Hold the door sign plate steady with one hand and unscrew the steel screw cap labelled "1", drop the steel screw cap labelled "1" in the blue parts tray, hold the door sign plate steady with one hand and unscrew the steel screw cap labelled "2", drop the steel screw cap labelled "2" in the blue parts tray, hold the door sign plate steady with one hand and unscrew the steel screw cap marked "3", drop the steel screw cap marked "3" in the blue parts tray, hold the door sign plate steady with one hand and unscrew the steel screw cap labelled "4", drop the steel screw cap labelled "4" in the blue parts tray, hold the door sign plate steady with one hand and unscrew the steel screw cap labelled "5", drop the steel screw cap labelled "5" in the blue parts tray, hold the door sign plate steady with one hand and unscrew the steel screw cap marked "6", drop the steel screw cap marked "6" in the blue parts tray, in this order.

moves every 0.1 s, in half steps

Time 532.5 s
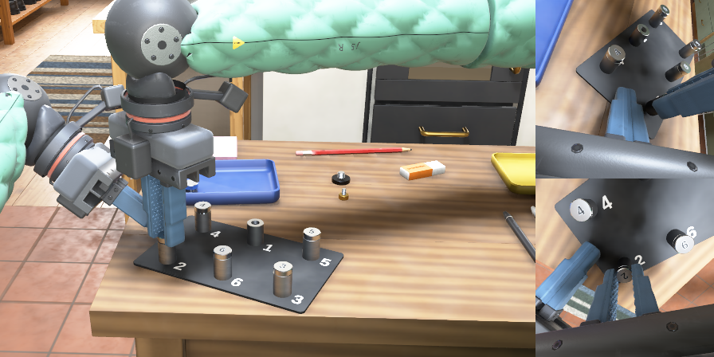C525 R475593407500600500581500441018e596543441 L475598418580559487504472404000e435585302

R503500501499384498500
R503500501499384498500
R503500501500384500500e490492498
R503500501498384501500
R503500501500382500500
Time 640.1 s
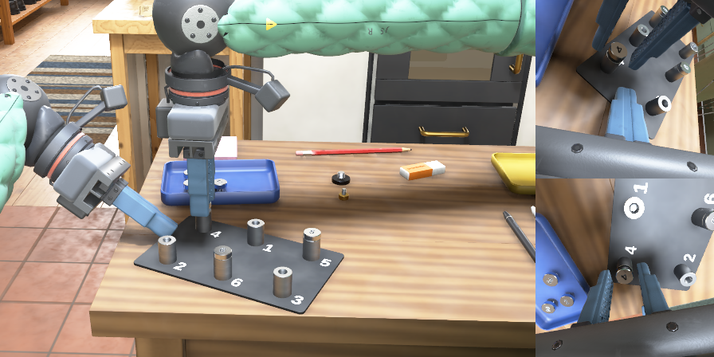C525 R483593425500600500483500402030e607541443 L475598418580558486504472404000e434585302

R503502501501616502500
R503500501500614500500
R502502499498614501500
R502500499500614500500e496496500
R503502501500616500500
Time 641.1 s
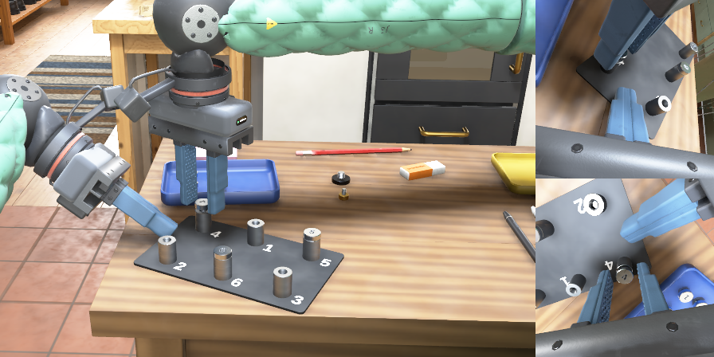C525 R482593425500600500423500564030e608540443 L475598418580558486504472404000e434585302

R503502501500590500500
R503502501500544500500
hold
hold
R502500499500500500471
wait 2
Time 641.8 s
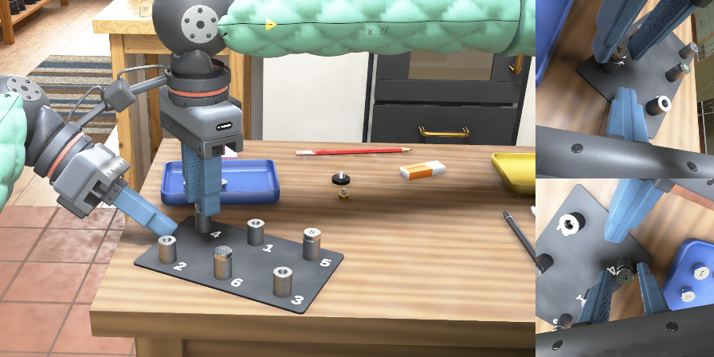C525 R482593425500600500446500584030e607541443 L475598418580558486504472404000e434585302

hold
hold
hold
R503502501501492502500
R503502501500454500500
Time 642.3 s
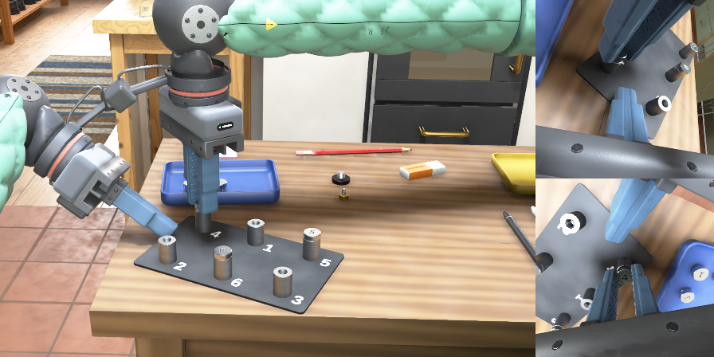C525 R482593425500600500441500581018e607541443 L475598418580558486504472404000e434585302

R503502501500412500500e496494500
R503502501500390500500
R503502501500384500500
R503502501500384500500
R503502501500382500500e496496500
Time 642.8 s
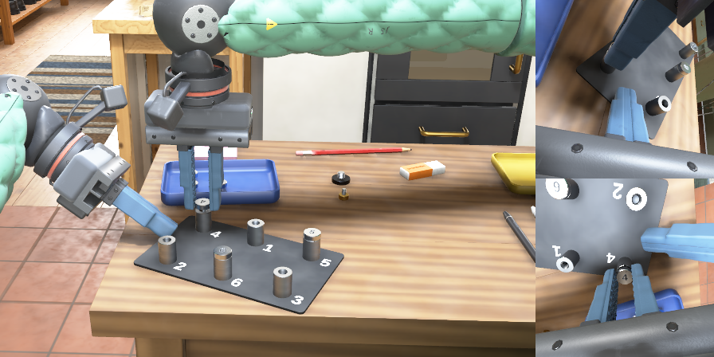C525 R483593425500600500400500496018e608541443 L475598418580558487504472404000e434585302

R503502501500382500500
R503502501500384500500
R501502502500386500500
R501502502500384500500e496496500
R501502502500384500500
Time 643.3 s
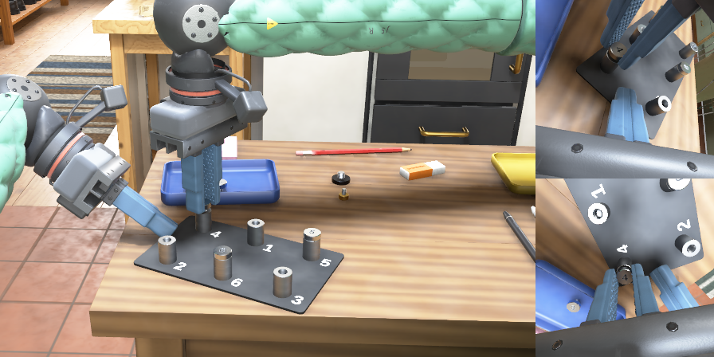C525 R483593425500600500453500412018e608541443 L475598418580558487504472404000e434585302

R501502502500382500500
R501502502500382500500
R501500502501384502500e496496500
R500500500501386502500
R502500499500384500500
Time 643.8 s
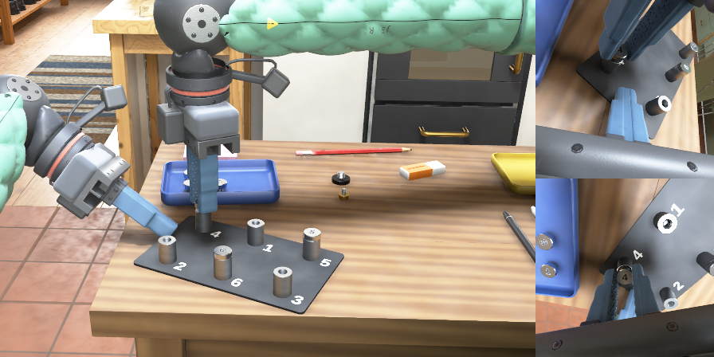C525 R483593425500600500553500415018e608541443 L475598418580558486504472404000e434585302

R502500499500384500500
R502500499498384501500e496496500
R502500499500386500500
R502500499500384500500
R502500499500384500500
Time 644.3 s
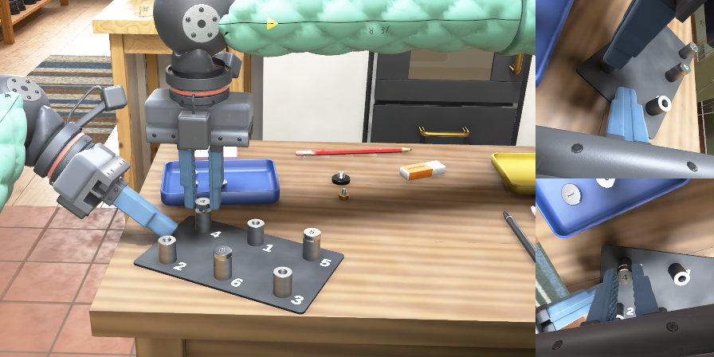C525 R483593425500600500600500504018e608541443 L475598418580558486504472404000e434585302

R502500499500382500500e494496501
R502500499500386500500
R502500499500386500500
R502500499500384500500
R504500498500390500515e494496501
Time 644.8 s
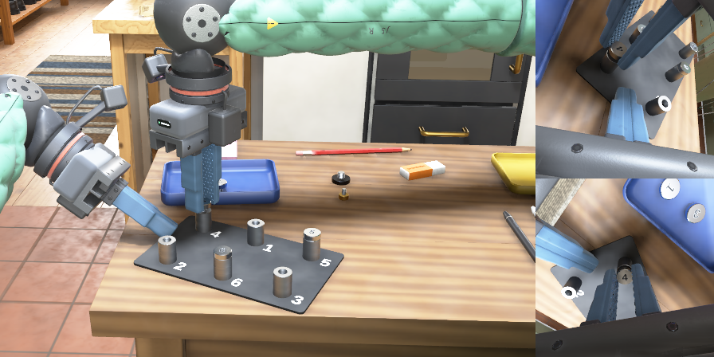C525 R482593425499600500548500588018e608541443 L475598418580558486504472404000e434585302

R504500500500430500512
hold
R503502501
R500502500500508500500
R502502499500546500500
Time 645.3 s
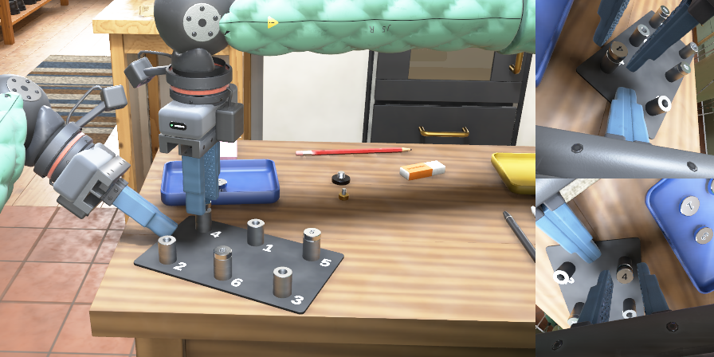C525 R482592425500600500534500594030e608540443 L475598418580558487504472404000e434585302

R503502501500588500500
R503502501500610500500
R503502501500616500500e494496501
R503502501500616500500
R503500501500616500500
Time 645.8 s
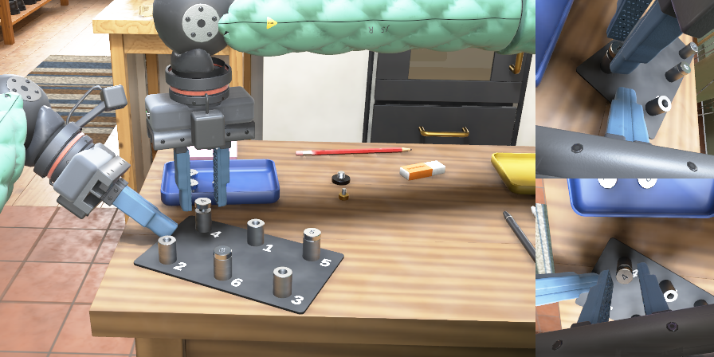C525 R483592425500600500594500533030e608540443 L475598418580558487504472404000e434585302

R502502499498614501500
R503500501501614502500e496496500
R503500501501616502500
R502500499500616500500
R502504499498616501500e491498500
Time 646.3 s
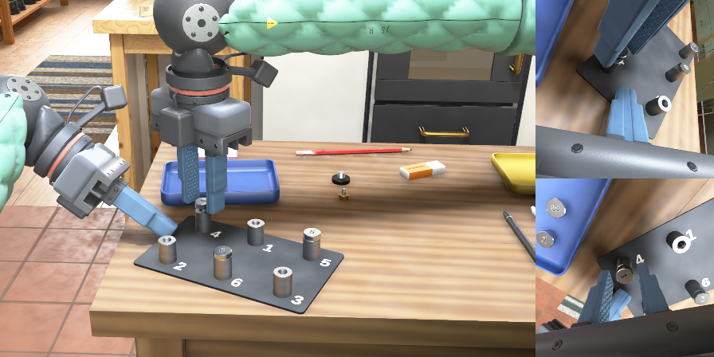C525 R483593425500600500569500428030e608541443 L475598418580558487504472404000e434585302

R503502501500616500500
R503500501500614500500
R502502499500614500500
R503502501500616500500e496498500
R503500501501616502500
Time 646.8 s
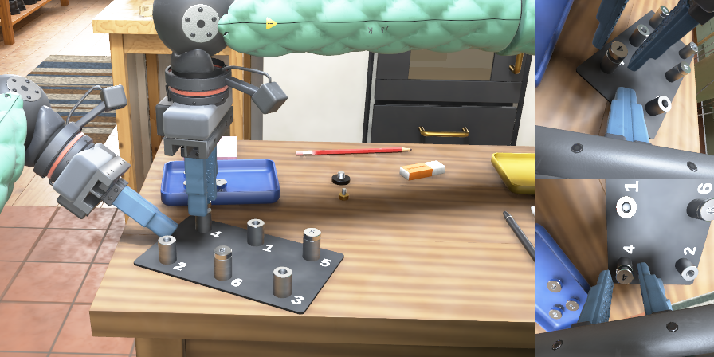C525 R483593425500600500482500402030e608541443 L475598418580558486504472404000e434585302

R503500501501614502500
R502502499500616500500
R502502499500614500500e491494500
R502500499500614500500
R503500501500616500500
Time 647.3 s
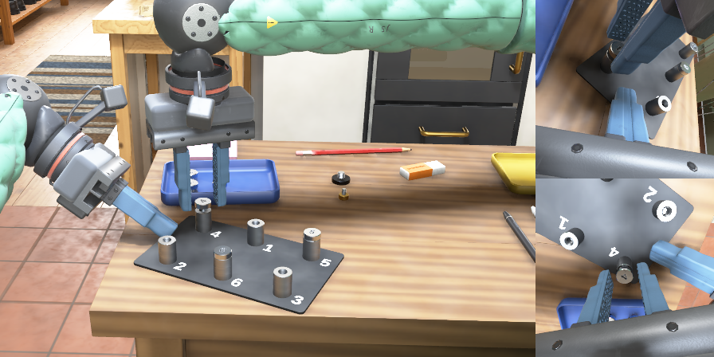C525 R483592425500600500406500466030e608540443 L475598418580558486504472404000e434585302

R503502501500614500500
R503502501500614500500e491496500
R503500501500618500500
R503500501500618500500
R502502499500608500500
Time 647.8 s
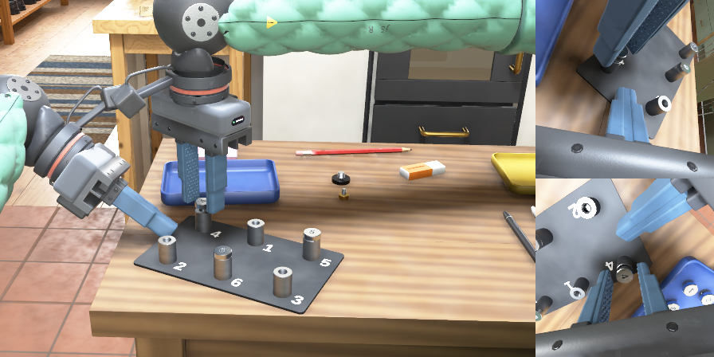C525 R483592425500600500430500571030e608541443 L475598418580558486504472404000e434585302

R502502499500568500500
hold
hold
hold
R503502501501500502471
hold
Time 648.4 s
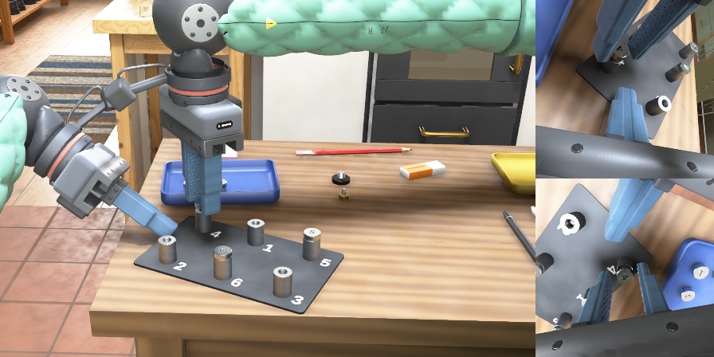C525 R483593425500600500446500584030e608541443 L475598418580558486504472404000e434585302

hold
hold
hold
hold
R502500499500476500500
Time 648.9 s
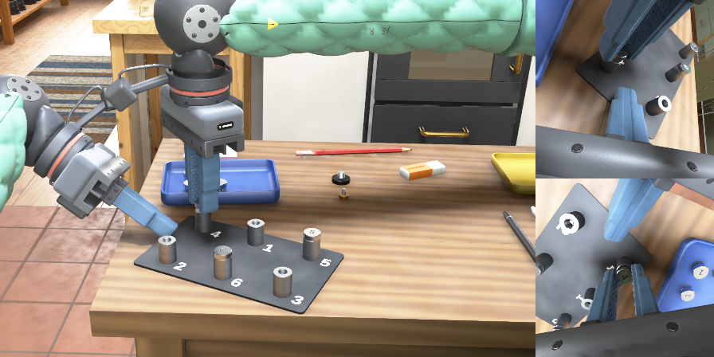C525 R483593425500600501445499583018e608541443 L475598418580558486504472404000e434585302

R502500499500432500500e491492500
R502500499500398500500
R502500499500386500500
R502500499500386500500
R502500499499386498500
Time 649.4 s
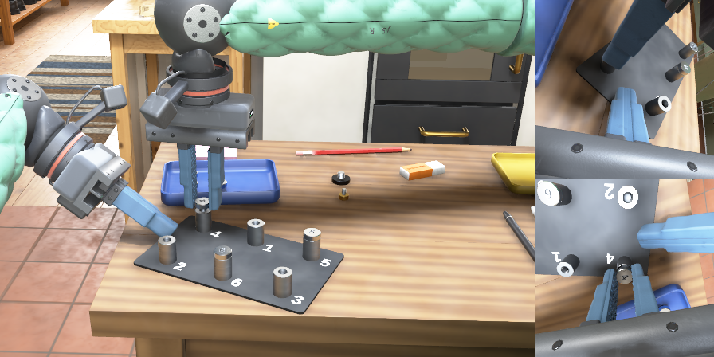C525 R483593425499600500400499506018e608541443 L475598418580558486504472404000e434585302

R502500499499386498500e491494500
R502500499500384500500
R503500501500386500500
R503500501500386500500
R503500501500386500500e494496501
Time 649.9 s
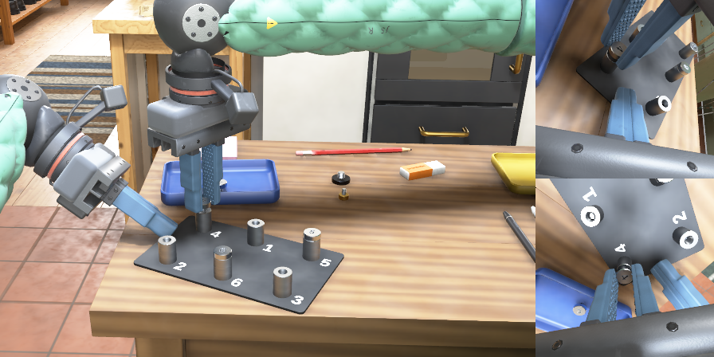C525 R483593425500600500444500417018e608541443 L475598418580558487504472404000e434585302

R503500501500386500500
R503500501500386500500
R503500501500386500500
R503500501500386500500e494496501
R503500501500386500500
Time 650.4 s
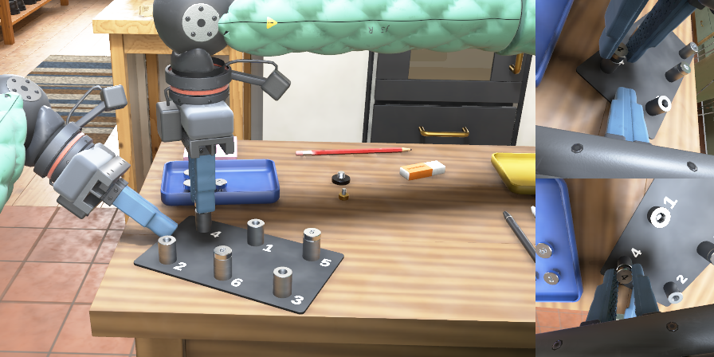C525 R483592425500600500542500409018e608541443 L475598418580558487504472404000e434585302

R503500501500386500500
R503500501500384500500
R503500501500386500500e491494500
R503500501500386500500
R503500501500386500500
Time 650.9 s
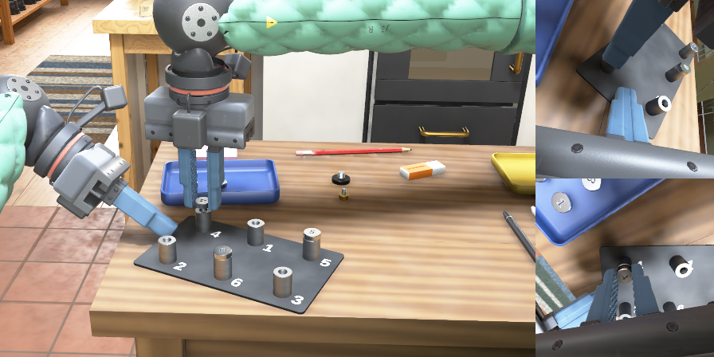C525 R483592425500600500598500479018e608540443 L475598418580558487504472404000e434585302

R503500501500384500500
R503500501500386500500e494496501
R503500501500386500500
R503500501500384500500
R503500501500386500500
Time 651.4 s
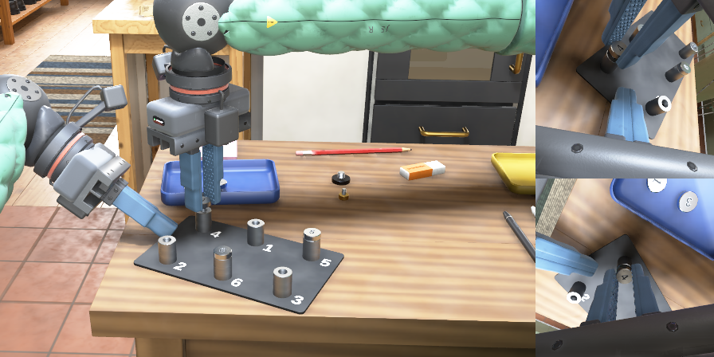C525 R483592425500600500559500580018e608541443 L475598418580558486504472404000e434585302

R502498499500412500500e491494500
R502496499500456500500
R502490499501486502500
R503490501
R503490501
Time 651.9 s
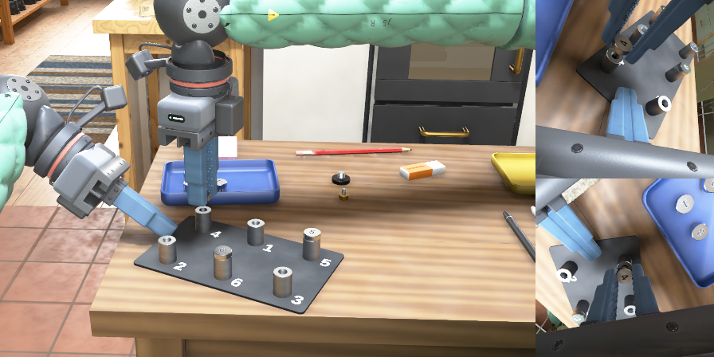C525 R483590425499600500533500595018e608540443 L475598418580558486504472404000e434585302

hold
hold
hold
R503490505499522498500
R503480514499548498500
R504472538499574498500
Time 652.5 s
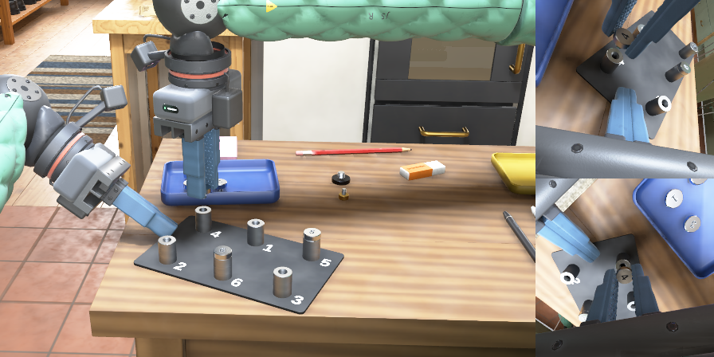C525 R483588426500600500547500588018e608539443 L475598418580558486504472404000e434585302

R505474563500596500500e504480500
R508482588500606500500
R507496599501606502500
R508518597502606499500
R506534584502608499500
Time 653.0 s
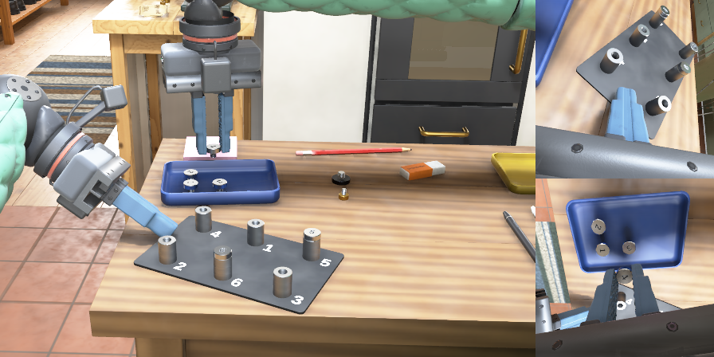C525 R484585448501600499599500515018e610537443 L475598418580558487504472404000e434585302

R505546558502606499500
R505546536503604501500e496516500
R504540516503588501500e496510500
R504526507501564502500
R503514501500532500500
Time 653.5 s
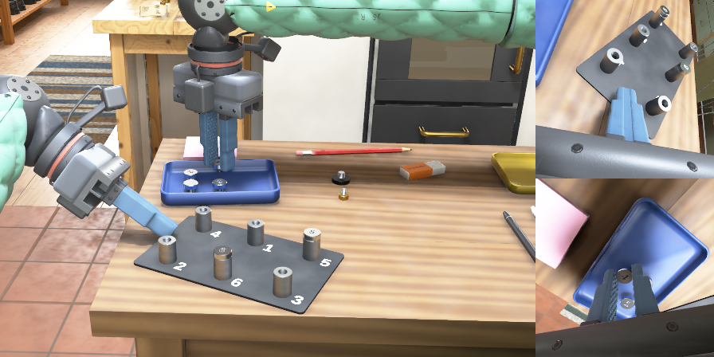C525 R485595457500600500579500438018e610541443 L475598418580558486504472404000e434585302

R503504501500512500500
hold
hold
R502502499500500500514
R502502499500500500512
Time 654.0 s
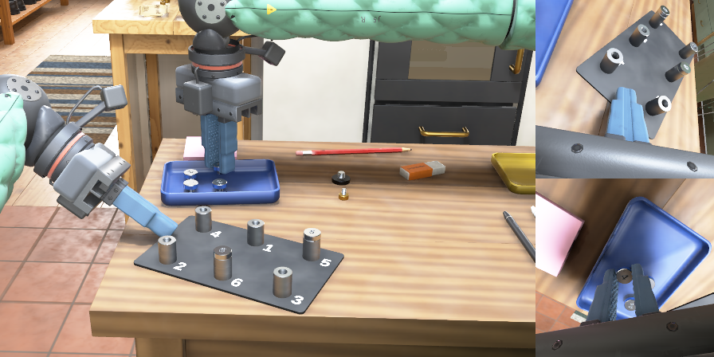C525 R485595457501600500575499434019e610541443 L475598418580558486504472404000e434585302

hold
hold
R503498501500502500500
R504488498501522502500
R507474492501548502500
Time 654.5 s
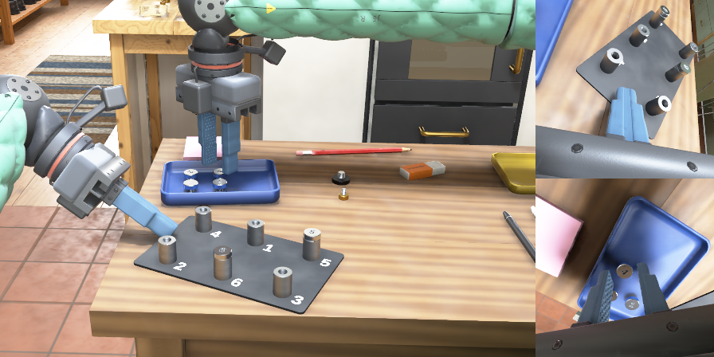C525 R485595457501600500574499433030e610541443 L475598418580558486504472404000e434585302

R519462475501574502500
R529456461500592500500
R539464445500594500500e532482502
R546472432500594500500e537484502
R552482425500594500500e538486501
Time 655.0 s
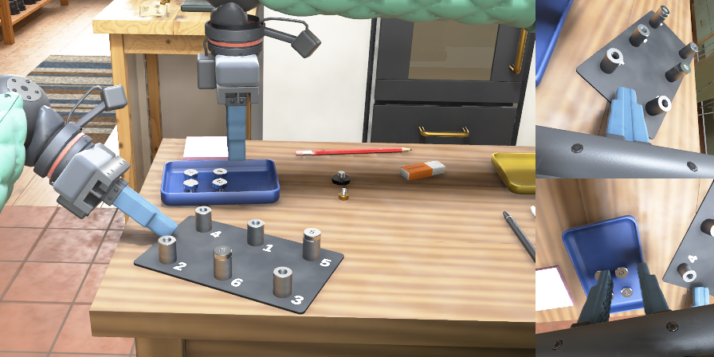C525 R492585445500600501502501400030e619537443 L475598418580558486504472404000e434585302

R554492421498594501500e536492500
R554498421498594501500e540494500
R555502419498594501500
R555510419497596499500
R554516424497596499500
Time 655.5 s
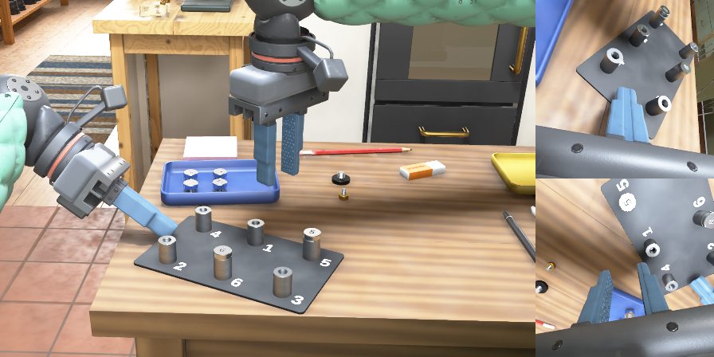C525 R505584424499600501426500432030e630536443 L475598418580558487504472404000e434585302

R546520432499598498500
R538526443499600498500e518504500
R526528462498604501500e511500499
R516528479498608501500
R507524492498612501500
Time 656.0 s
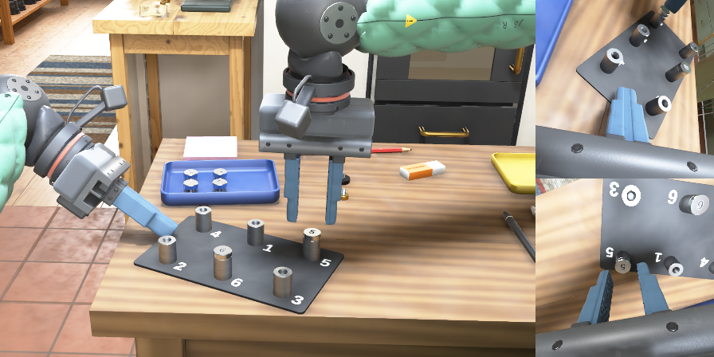C525 R513590411499600500402499519030e636537442 L475598418580558487504472404000e434585302

R504524498499612498500
R503518501500596500500e491500500
R503514501500570500500
R503508501500540500500
hold
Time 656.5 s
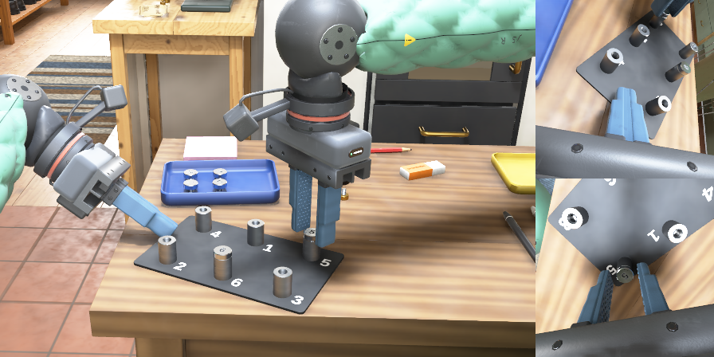C525 R514594411500600500440500580030e636539443 L475598418580558487504472404000e434585302

hold
hold
hold
R502500499500500500470
hold
hold
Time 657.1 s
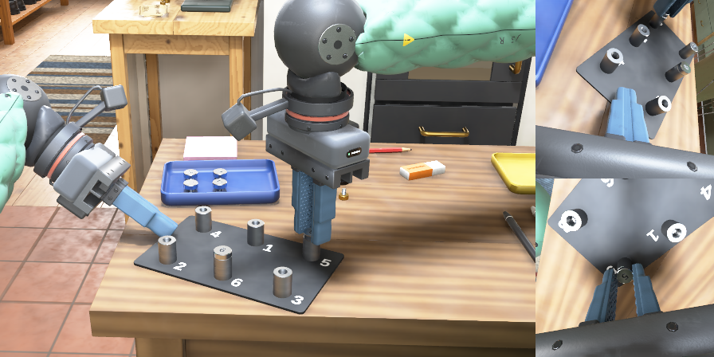C525 R513594410500600500440500580018e635539443 L475598418580558486504472404000e434585302

hold
R503500501500492500500
R503500501498454501500
R503500501498410501500
R503500501501388502500e493496499
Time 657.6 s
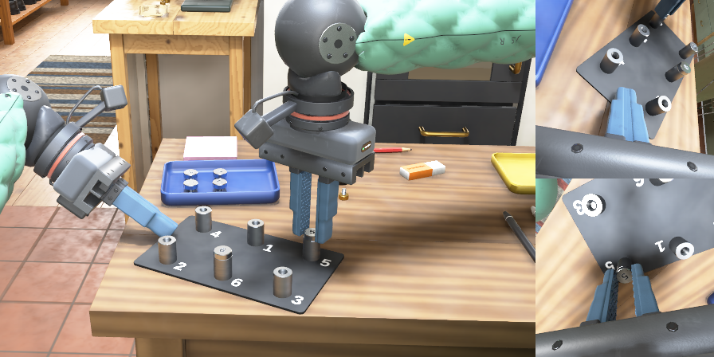C525 R513593411500600500412500548018e636539443 L475598418580558486504472404000e434585302

R503500501501386502500
R503500501500386500500
R503500501500386500500e491496500
R503500501501384502500
R503500501501384502500
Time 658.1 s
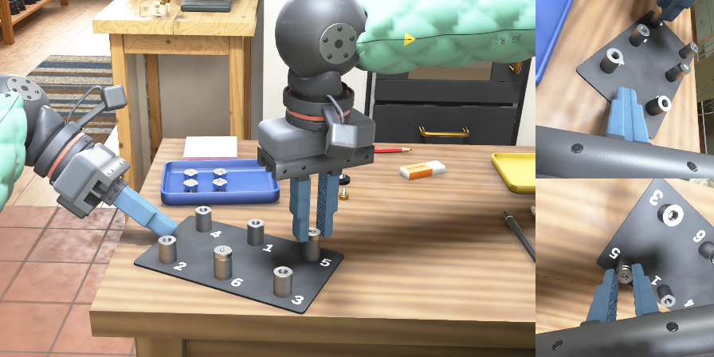C525 R514593411500600500414500450018e636539443 L475598418580558486504472404000e434585302

R502500499500386500500e494498501 Le497502499
R502500499500382500500
R502500499500386500500
R502500499500386500500e494498501
R502500499500384500500
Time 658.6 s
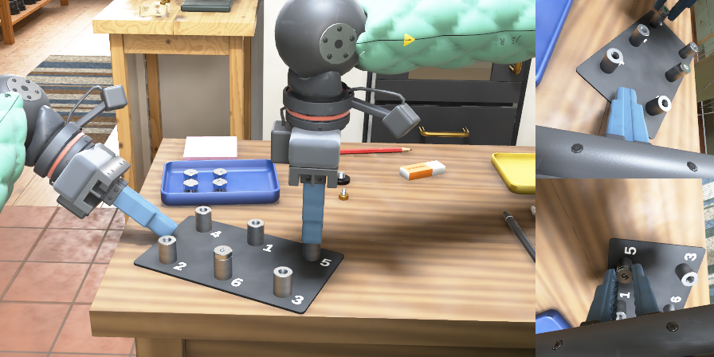C525 R514593411500600500501500400018e635539443 L475598418580558486504472404000e434585302

R502500499500386500500
R502500499500386500500e496498500 Le497502499
R502500499498384501500
R502500499498382501500
R502500499500386500500e496496500
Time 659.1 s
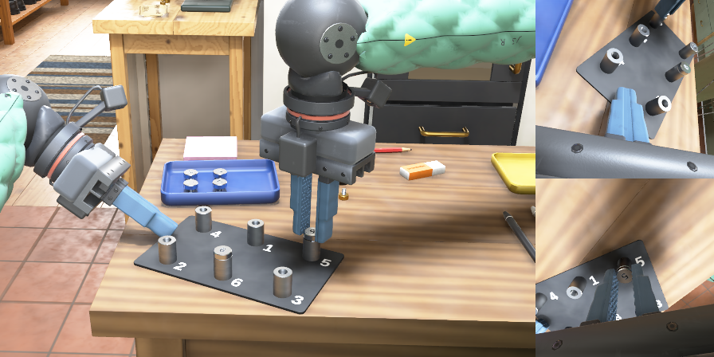C525 R513593411500600500587500450018e636540443 L475598418580558486504472404000e434585302

R502500499500386500500 Le502508499
R502500499500384500500
R503500501500384500500e496500500
R503500501500384500500
R503500501500384500500e496492500
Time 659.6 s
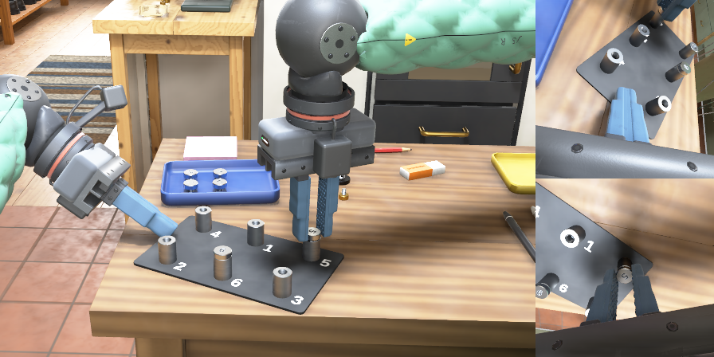C525 R513593411500600500587500550018e636540443 L475598418580558487504472404000e434585302

R503500501500384500500
R503500501500386500500
R503500501500392500515
R503500501500430500512
R503500501500472500500
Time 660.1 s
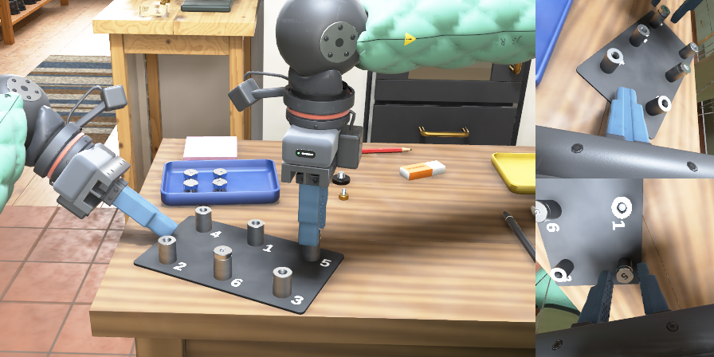C525 R513593411500600500522500598030e636540442 L475598418580558486504472404000e434586302

hold
R502502499500508500500e491492500
R502502499500548500500e491490500
R503502501500588500500
R503504501500610500500
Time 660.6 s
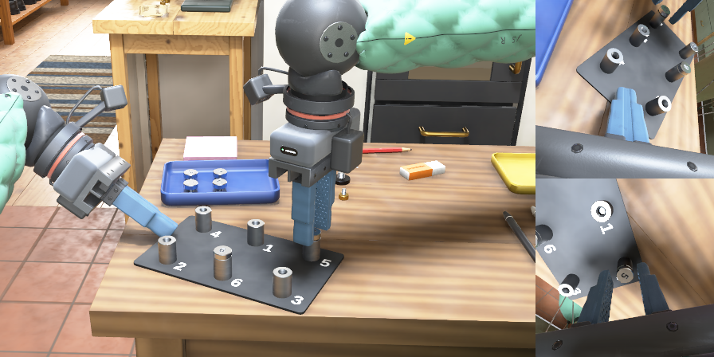C525 R513593410500600500551500586030e636539443 L475598418580558487504472404000e434586302

R503502501500614500500e491496500
R502502499500616500500
R502500499500614500500
R504502500500614500500e496498500 Le497502499
R503500501501612502500
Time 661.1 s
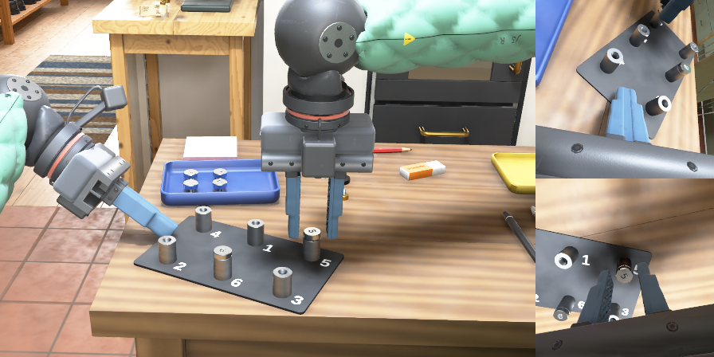C525 R514593411500600500600500491030e635539443 L475598418580558486504472404000e434585302

R503500501501616502500
R502502499500616500500e494496501 Le496500497
R503502501498616501500
R503502501500614500500
R503502501500614500500e491496500
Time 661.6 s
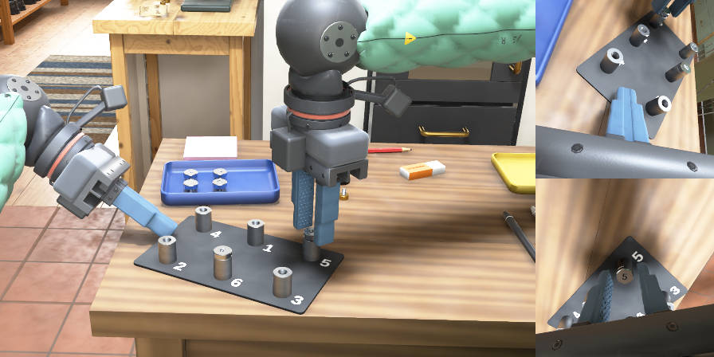C525 R514593411500600500542500409030e636539442 L475598418580558486504472404000e434585302

R500502500500616500500
R502500499501614502500
R504502500500614500500e496498500 Le497502499
R503500501500614500500
R501502502500614500500
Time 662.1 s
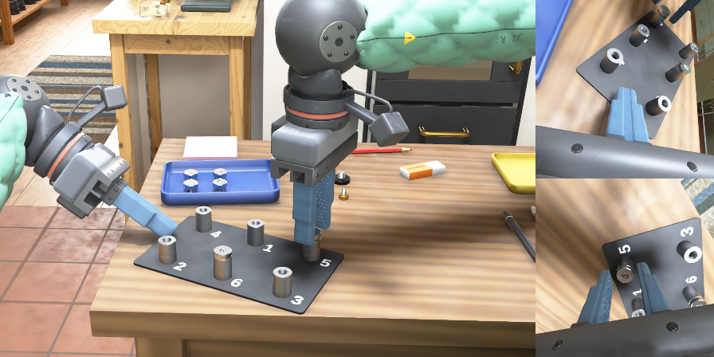C525 R513593411500600500444500417030e636539443 L475598418580558486504472404000e434584302

R502502499500616500500e494496501 Le496500497
R502502499500614500500 Le501508497
R503500501500614500500
R503502501500616500500
R503502501500616500500e498496501
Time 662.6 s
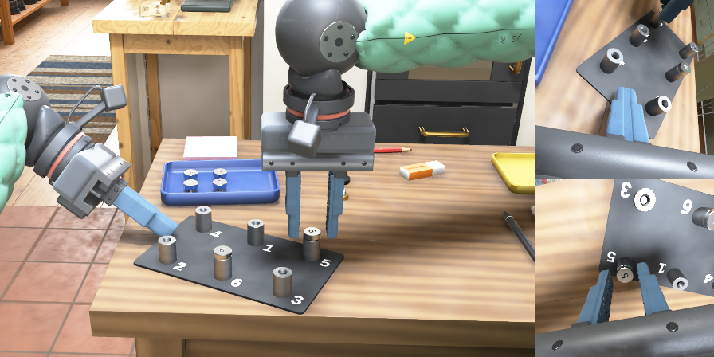C525 R514593410500600500400500507030e636539443 L475598418580558486504472404000e434585302

R502502499500612500500
R503500501500612500500
R503502501500608500500e491496500
R503502501500568500500
R502502499500528500500
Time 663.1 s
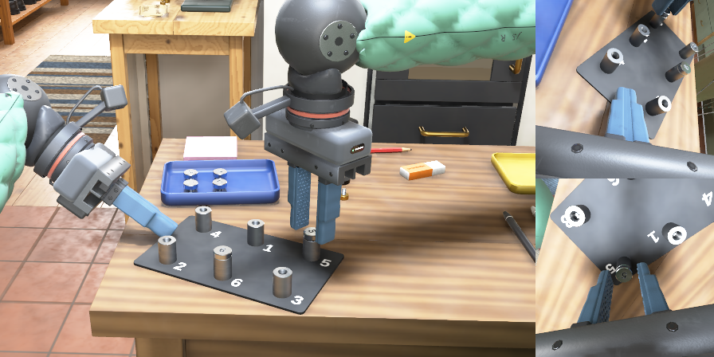C525 R513593411500600500435500576030e636538443 L475598418580558486504472404000e435584302

hold
hold
R503500501500498500470
hold
hold
hold
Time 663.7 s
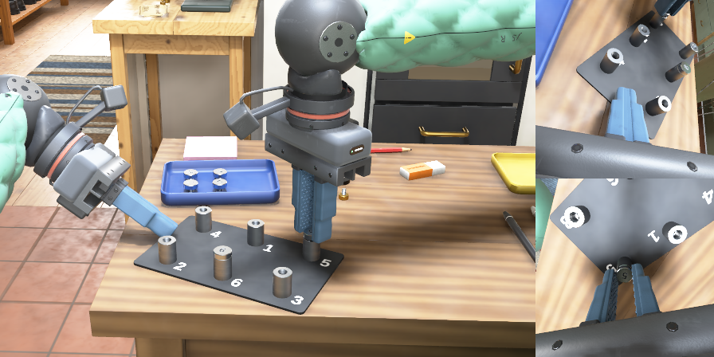C525 R514593411500600500436500577018e636538443 L475598418580558486504472404000e435585302

hold
hold
R503502501500492500500
R503502501500454500500
R503502501500412500500
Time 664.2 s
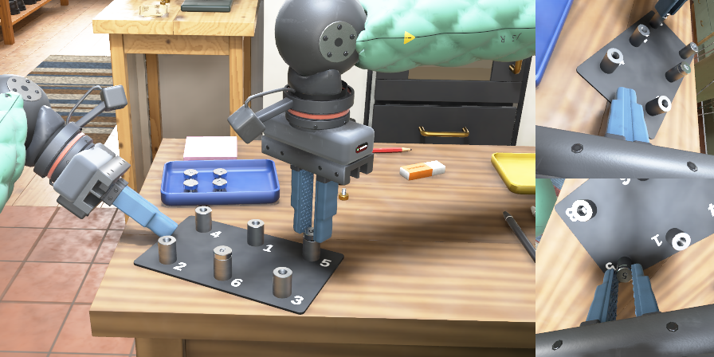C525 R514593411500600500421500562018e636539443 L475598418580558487504472404000e435585302

R502502499500390500500e496498502
R502502499500384500500
R502502499500384500500
R502502499500384500500e496498502
R503502501500384500500
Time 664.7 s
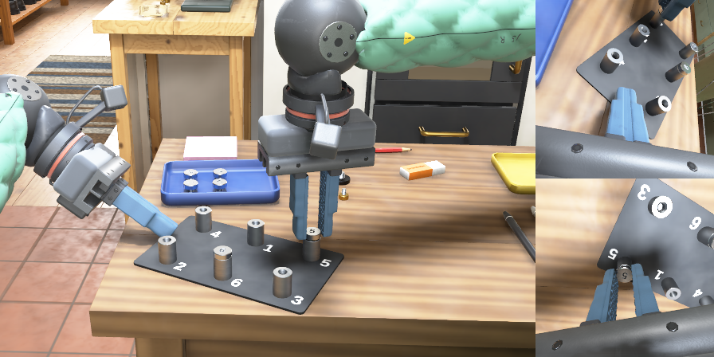C525 R513593411500600500407500464018e635539443 L475598418580558486504472404000e435584302

R503502501500384500500
R503502501500384500500e496498502
R503502501500382500500
R503502501500386500500
R503502501500386500500e495496503
